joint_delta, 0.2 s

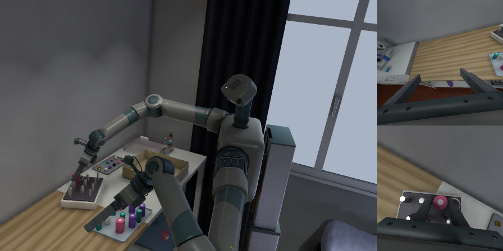R joints 94 17 -124 67 86 -43 -129, 845 -140 98, 44 5 -90, 12 -99 0, 49. L joints -6 76 39 141 -109 94 29, 469 491 370, 67 11 -73, -8 -97 -22, 128. Torso joints 733. Base. Camera 139 1345 1059, 9 -93 -36, -99 -14 10

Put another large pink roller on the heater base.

R506502502504503495499500 B500500500
